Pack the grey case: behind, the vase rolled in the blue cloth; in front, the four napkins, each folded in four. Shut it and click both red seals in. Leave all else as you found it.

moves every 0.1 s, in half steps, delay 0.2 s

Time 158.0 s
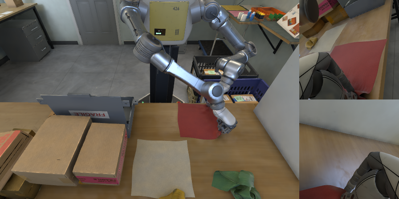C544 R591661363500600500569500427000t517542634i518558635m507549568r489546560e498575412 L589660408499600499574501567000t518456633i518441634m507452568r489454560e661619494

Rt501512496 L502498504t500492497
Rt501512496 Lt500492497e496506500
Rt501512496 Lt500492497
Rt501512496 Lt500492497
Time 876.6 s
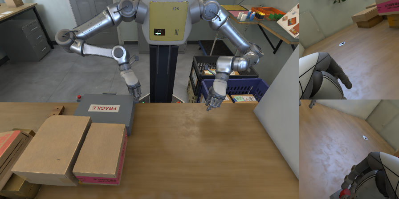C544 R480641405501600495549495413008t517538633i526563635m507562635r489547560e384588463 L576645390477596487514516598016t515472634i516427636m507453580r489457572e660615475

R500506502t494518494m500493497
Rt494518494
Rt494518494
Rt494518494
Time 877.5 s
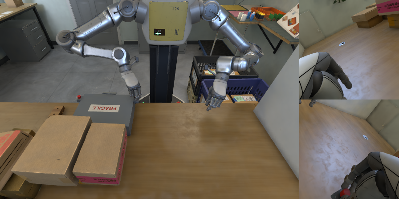C544 R480643405501600495549495413008t517538634i526563635m507562635r489547560e384589464 L576645390477596487514516598016t515472634i516427636m507453580r489457572e660615475

Rt494518494
Rt494518494i498489496
Rt494518494
Rt494518493
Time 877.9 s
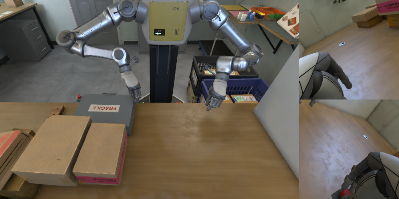C544 R480643405501600495549495413008t516538634i526563635m507561635r489547560e385589464 L576645390477596487514516598016t515472634i517427636m507453580r489457572e660615475

Rt494518493
Rt494516494i498490496m500494497
Rt497507498i499495499m500497499
Rt500499500i500501500m500501500
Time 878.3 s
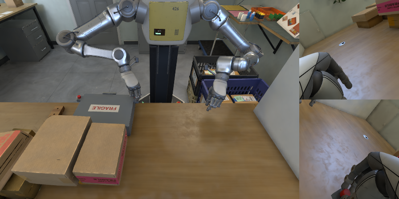C544 R480643405501600495549495413008t517538634i526563635m507561635r489547560e385589464 L576645390477596487514516598016t515472634i516427636m507453580r489457572e660615475

hold
Rt500499500i500501500m500501500
R500498502i500501500m500501500
Rt500498500i500502500m500502500
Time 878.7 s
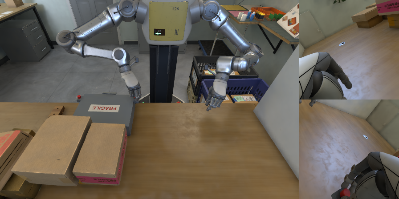C544 R480643405501600495549495413012t516536634i527565635m507563635r489547560e385589464 L576645390477596487514516598016t515472634i516427636m507453580r489457572e660615475

Rt499496500i499504500m500504500
Rt500497500m500504500
Ri500501500m500504500r500498504
Rr500497507
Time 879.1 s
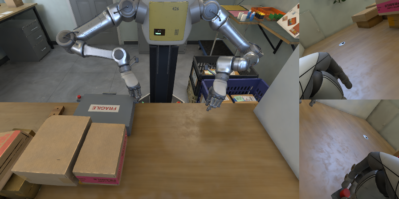C544 R480643405501600495549495413018t516533634i526568635m507566635r489547560e385589464 L576645390477596487514516598016t515472634i516427636m507453580r489457572e660615475

Ri499500500r500497507
Ri499501500r500499506
Rr500500504
hold
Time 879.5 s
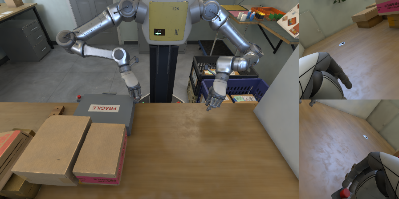C544 R480643405501600495549495413020t516533634i526568635m507569635r489543567e385589464 L576645390477596487514516598016t515472634i517427636m507453580r489457572e660615475

hold
R500496502r500500501
R500494502
R500490502
R500486502
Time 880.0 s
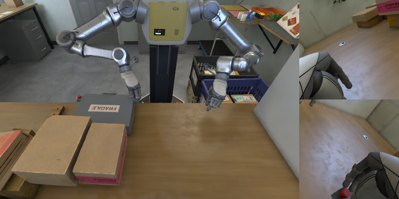C544 R480643405501600495549495413021t516533634i525569635m507569635r489543571e384589464 L576645390477596487514516598016t515472634i516427636m507453580r489457572e660615475

R500484502
R500482502
R500484500500496500500
R500486500504492500500
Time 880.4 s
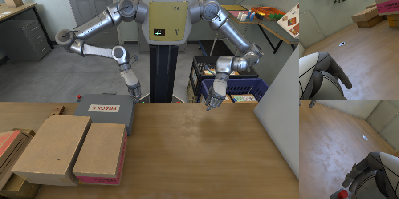C544 R480640406501600495549495413021t516533634i525569635m507569635r489543571e384587463 L576645390477596487514516598016t515472634i517427636m507453580r489457572e660615475

R500488498506492502500
R500488498506492502500
R500492498504492500500
R500494500502494500500
